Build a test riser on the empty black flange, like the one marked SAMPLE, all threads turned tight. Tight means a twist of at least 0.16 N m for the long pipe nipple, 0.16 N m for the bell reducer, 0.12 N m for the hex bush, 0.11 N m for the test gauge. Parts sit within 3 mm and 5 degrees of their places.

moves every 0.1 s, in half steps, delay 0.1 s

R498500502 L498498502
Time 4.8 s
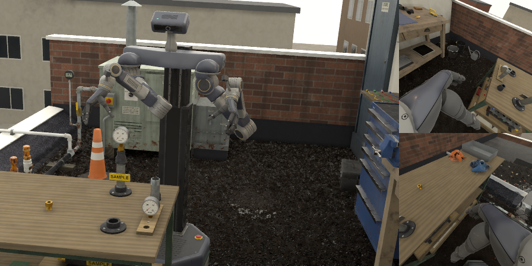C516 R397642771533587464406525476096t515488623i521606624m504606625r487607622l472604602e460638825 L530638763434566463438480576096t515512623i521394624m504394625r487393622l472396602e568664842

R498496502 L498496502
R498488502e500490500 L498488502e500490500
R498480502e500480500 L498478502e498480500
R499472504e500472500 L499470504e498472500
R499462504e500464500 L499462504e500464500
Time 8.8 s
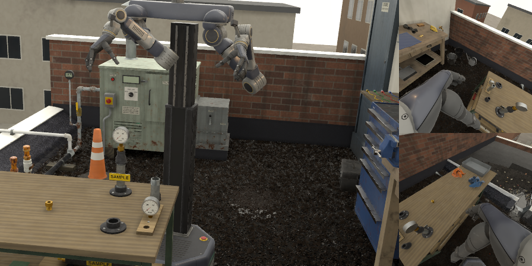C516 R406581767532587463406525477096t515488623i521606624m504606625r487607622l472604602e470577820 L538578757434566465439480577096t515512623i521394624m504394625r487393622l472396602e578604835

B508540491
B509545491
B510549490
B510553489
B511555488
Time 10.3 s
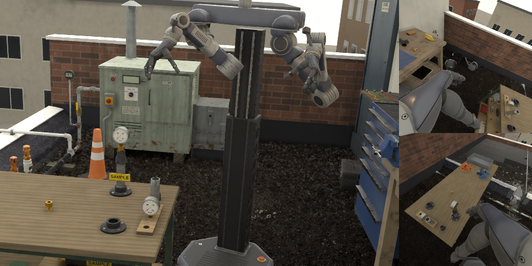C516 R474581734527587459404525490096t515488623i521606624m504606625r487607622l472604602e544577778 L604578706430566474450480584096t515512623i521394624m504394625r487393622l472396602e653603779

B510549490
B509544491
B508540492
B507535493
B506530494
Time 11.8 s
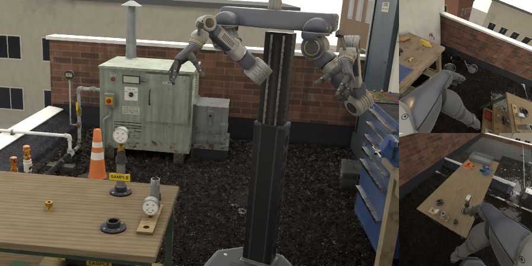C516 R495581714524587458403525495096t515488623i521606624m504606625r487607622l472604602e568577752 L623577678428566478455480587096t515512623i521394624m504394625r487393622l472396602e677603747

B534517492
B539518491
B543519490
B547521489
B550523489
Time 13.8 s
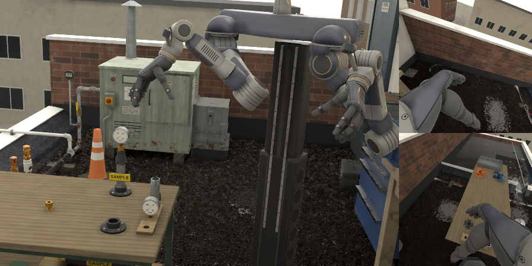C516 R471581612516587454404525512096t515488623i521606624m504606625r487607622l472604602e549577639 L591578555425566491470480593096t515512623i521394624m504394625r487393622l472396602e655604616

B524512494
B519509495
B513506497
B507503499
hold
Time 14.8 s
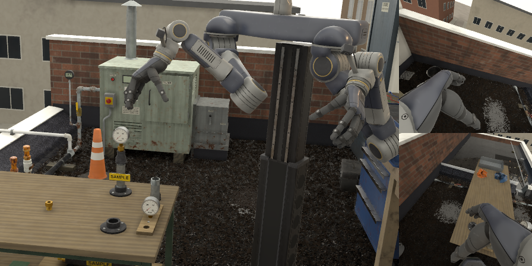C516 R467581604516587454404525514096t515488623i521606624m504606625r487607622l472604602e546577629 L587578546425566492472480594096t515512623i521394624m504394625r487393622l472396602e652603604

hold
hold
hold
hold
Ri501500500r500494501l500499500
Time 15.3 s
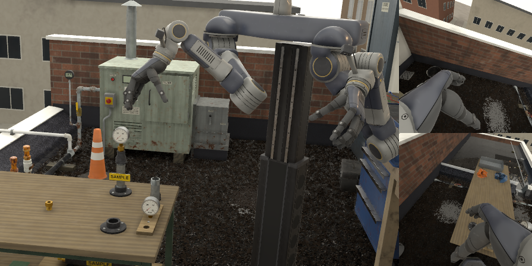C516 R467581604516587454404525514096t515488623i521606624m504606625r487607622l472604602e546577629 L587578546425566492472480594096t515512623i521394624m504394625r487393622l472396602e652603604

Ri502500500m501500500r500467498l502482507
Rm502500500r502438474l505451500
Ri502500500m502500500r502445453l507438474
Rr503470452l505457455
Rl503484459
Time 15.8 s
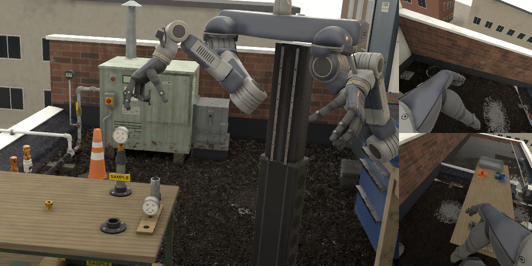C516 R467581604516587454404525514096t515488623i524605624m506606625r490541579l478539581e546577629 L587578545425566492472480594096t515512623i521394624m504394625r487393622l472396602e652603604

Rl500499480
hold
Rr500500498l501500498 E494502
Rl501501499 E473510
Rr500500498 E441522
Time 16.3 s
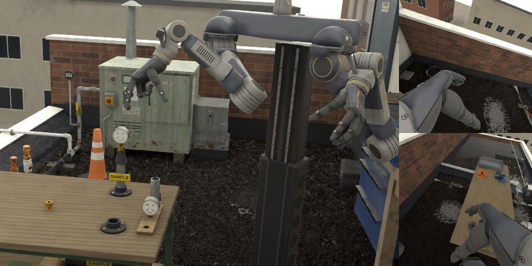C516 R467581604516587454404525514096t515488623i524605624m506606625r490540569l479539560e546577629 L587578545425566492472480594096t515512623i521394624m504394625r487393622l472396602e652603604

Rr500500498 E407534
E382544
E371548
E375546
E394539
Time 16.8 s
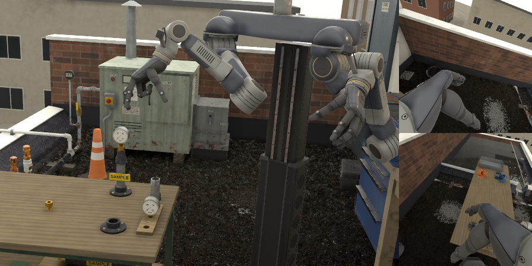C516 R467581604516587454404525514096t515488623i524605624m506606625r490540567l479539560e546577629 L587578546425566492472480594096t515512623i521394624m504394625r487393622l472396602e652603604

E426527
hold
hold
hold
hold
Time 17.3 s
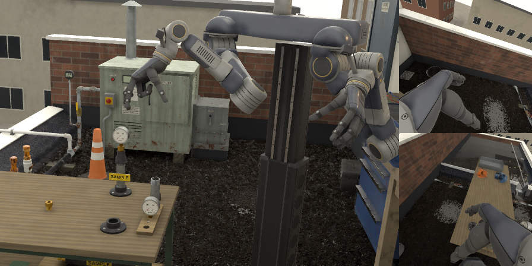C516 R467581604516587454404525514096t515488623i524605624m506606625r490540567l479539560e546577629 L587578545425566492472480594096t515512623i521394624m504394625r487393622l472396602e652603604

hold
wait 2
R498510512500492502500t500508501i500489501m500492500
R499520520500482502500t500512501i500485501m500488500
R499530526502474502500t500512501i500487500m500488500
R500536530501470504500t500512500i500489500m500488500
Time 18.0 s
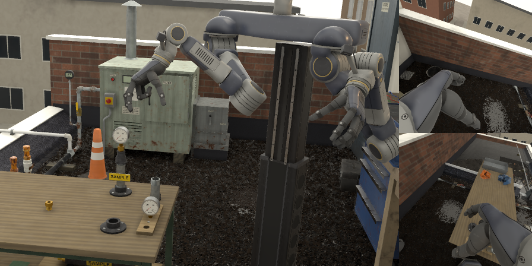C516 R467585607520588457403523502079t515499624i524591625m506595625r490540567l479539560e545580630 L587578545425566492472480594096t515512623i521394624m504394625r487393622l472396602e652603604

R500538532499468504500t500511500i500495500m500488500
R500536534499468504500t500506500i500495500m500495500
R500534534499468504500t500505500m500495500
R500536532499468504500t500507500i500496500r500501498l500500499
R500538532499468506500t500502500i500499500r500501499
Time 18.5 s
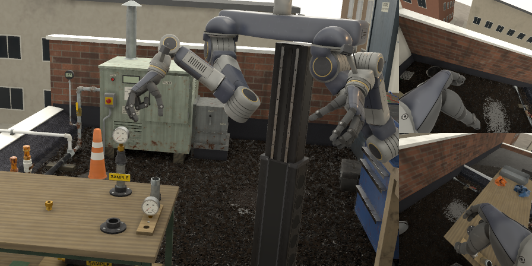C516 R468596615529589464406519472058t515510624i524583625m506584625r490540567l479539560e541587633 L587578546425566492472480594096t515512623i521394624m504394625r487393622l472396602e652603604

R500536532499470506500t500506500i500496500m500497500r500500499
R502536532499470504500t500498500i500501500m501500500e481518506
R502536532499468504500i500501500m500501500l500500501e477516505
R500536532499468504500m500501500
R500538532499468504500
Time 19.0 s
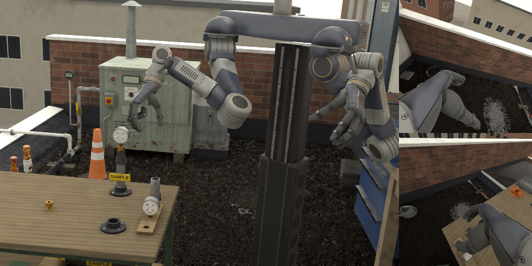C516 R469606624534590473417515446057t515511624i524583625m506583625r490540566l478539560e535593635 L587578546425566492472480594096t515512623i521394624m504394625r487393622l472396602e652603604

R500538532498468504500
R502536532498468504500
R502536532498468504500
R500538532498468504500e477504503
R500540534499468504500e481472477
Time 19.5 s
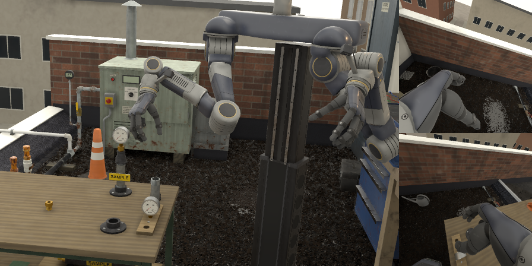C516 R469617632537591483437511423058t515511624i524583625m506583625r490540566l478539560e528598639 L587578546425566492472480594096t515512623i521394624m504394625r487393622l472396602e652603604

R502542534499468506500e480456465
R505546537501470510500e483472478
R505550541502470512500e486496496
R504552547502470516500e494520515 L499498504
R504554549502472518500e504538529
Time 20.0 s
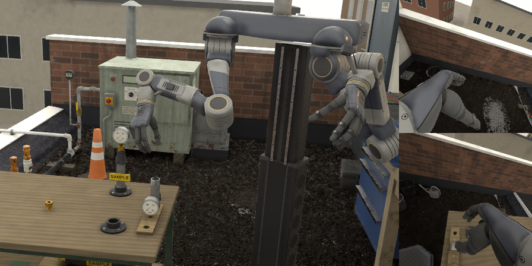C516 R470630643532595493461507408058t515511624i524583625m506583625r490540566l478539560e524594635 L587578545425566492472480594096t515512623i521394624m504394625r487393622l472396602e652603604

R506558549503474521500e514544536
R506558549501474520500
R508558549501474520500
R506558549499476520500
R506558549499476520500
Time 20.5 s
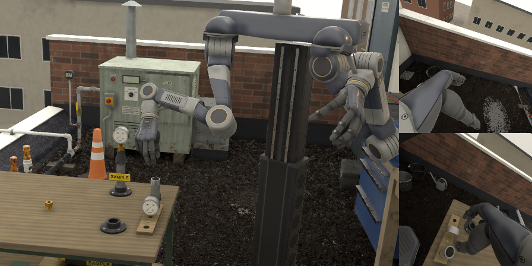C516 R471646656514599500484503401058t515511624i524583625m506583625r490540566l478539560e528606646 L587578546425566492472480594096t515512623i521394624m504394625r487393622l472396602e652603604

R506556547497476520500
R505544539498480518500e511518526
R504532529498484512500
R502518516499492506500
R501506508
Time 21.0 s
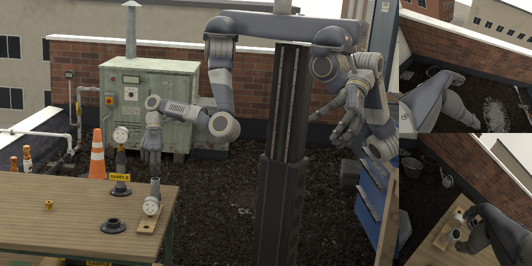C516 R471657665500600500500500400058t515511624i524583625m506583625r490540566l478539560e531611653 L587578546425566492472480594096t515512623i521394624m504394625r487393622l472396602e652603604

R502500502500498500500
R502500502
R500500502500500500500
hold
R499502504t500505500i500496500m500496500
R499516506i500495500m500495500
R499534508t500502500i500499500m500499500
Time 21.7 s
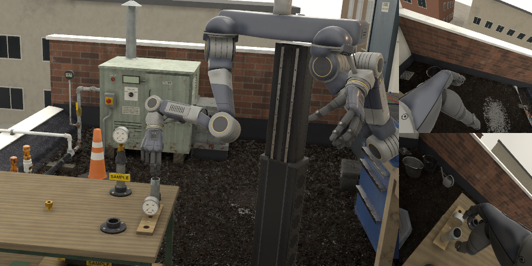C516 R471658665500600500501500400054t515513624i524581625m506581625r490540566l478539560e531612653 L587578546425566492472480594096t515512623i521394624m504394625r487393622l472396602e652603604

R499544506t500509499i499496500m500496499r500500499l501500499
R499546504t500501500i500498500m500498500r500501500l501500500
R499540504t500507499i500495499m500495499r500500499l500500499
R499530504t500497500i501500500m500500501r500500501l500499500
R500518502i500501500m500501500
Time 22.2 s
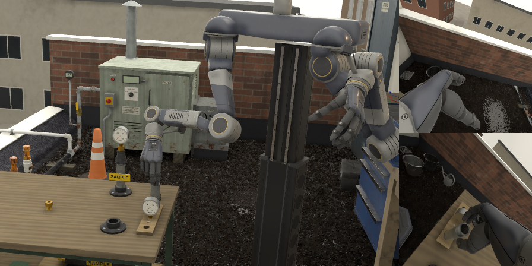C516 R471669666500600500501500400042t515519624i524576625m506576625r490540565l479539559e531613655 L586578546425566492472480594096t515512623i521394624m504394625r487393622l472396602e652603604

R500508502
hold
Rl500501500
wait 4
R499498504
hold
hold
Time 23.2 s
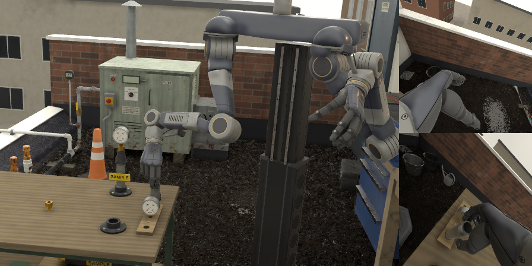C516 R471671666500600500501500400047t515516624i524578625m506578625r490540566l478539560e531613655 L586578546425566492472480594096t515512623i521394624m504394625r487393622l472396602e652603604

hold
Rt500508500i500492500m500492500
Rt500512500i500488500m500488500
Rt500511500i500489500m500488500
Rt500504500i500499500m500499500r500500499
Rt501514496i499496498m500496497r500500498l501500498
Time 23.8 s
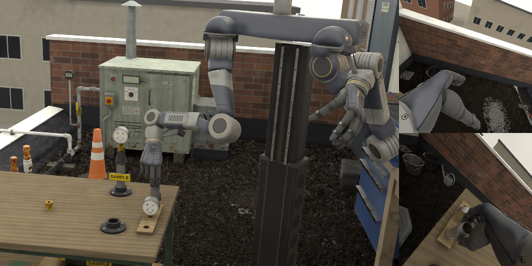C516 R471671666500600500501500400028t515525624i524568626m506568626r490540566l478539560e531613655 L587578546425566492472480594096t515512623i521394624m504394625r487393622l472396602e652603604

Rt503528490i498489496m499489495r500500497
R499490504500496500500t504533486i498483494m499484493r500500497l501500497
R499472504500484500500r500500497
R500454502500474500500t503533485i498479493m500480492r500500497l501500498
R500440502498468500500t503532486r500500497l500500498e485516524
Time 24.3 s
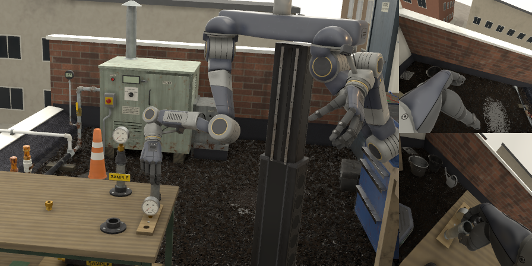C516 R471665666500600500512500401024t516529623i524568625m505568624r490540562l479539556e530615659 L586578546425566492472480594096t515512623i521394624m504394625r487393622l472396602e652603604

R496446501498468502500t503531487i497480494m500482493r500500497l500500498e486526547
R492466501500476502500t502528489i497484495m500484494l500500498e499538585
R490480499500482500500t502525491i497487496m500487495r500501497l500501498e498538598
R490482499498484500500t501521493i498489497m500489496l500501498e487528589
R490484499498484500500t501517495i498490498m500491497l500501498e481518574
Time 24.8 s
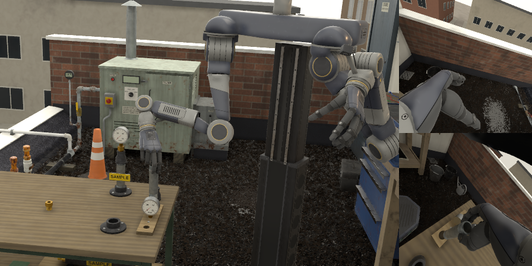C516 R469656665499600500534500406024t515528624i524567625m506568625r490540558l478540553e528623679 L586578546425566492472480594096t515512623i521394624m504394625r487393622l472396602e652604604

R489488495498486500500t501516496i499491498r500501499e477510552
R487494494500488500500t501515496l500501499e476506531
R485498494500488500500m500492497r500501499e475504521
R485498494498490500500r500501499e475502519
R485498494498490500500t501517495r499501499e475500519
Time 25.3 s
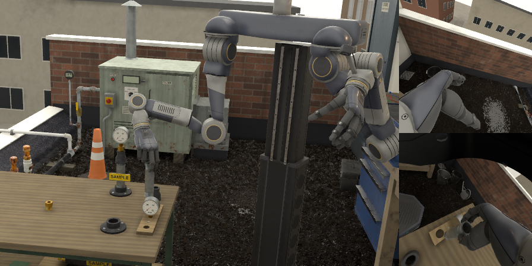C516 R465655663501600500544500410025t515527624i524567625m506567625r490542556l478542551e521625688 L586578545425566492472480594096t515512623i521394624m504394625r487393622l472396602e652603604

R484496496500488502500t501519494i498490497m500491496r499502499e474500517
R482496498500488502500e472500517
R477498493500484500500t501520494m499490496e461498519
R467498488500478500500t501521493i498489497e445492521
R461498487500474502500e437488520
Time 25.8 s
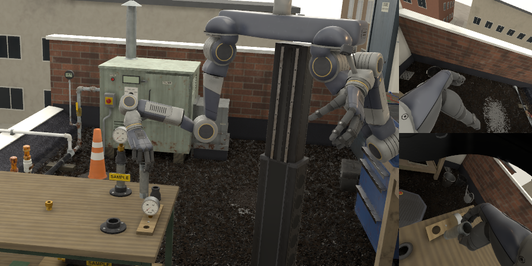C516 R459655661500600500557500418025t515527624i524567625m506567625r490543556l478542551e511624693 L586578546425566492472480594096t515512623i521394624m504394625r487393622l472396602e652603604

R456498484500470502500e428484513
R455498476500466500500t502521493e421478504
R458496466500462500500
R463496459498462500500
R472496452498462502500
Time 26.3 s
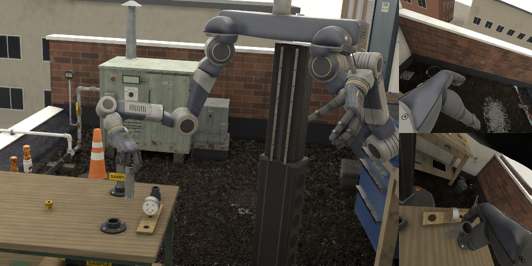C516 R447655653501600500580500441025t515528624i523567625m506567625r490543556l478542551e491618693 L586578546425566492472480594096t515512623i521394624m504394625r487393622l472396602e652603604

R478496447500462502500
R483496443500462500500
R485496442500462500500
R485496442498462502500
R485496442498464502500
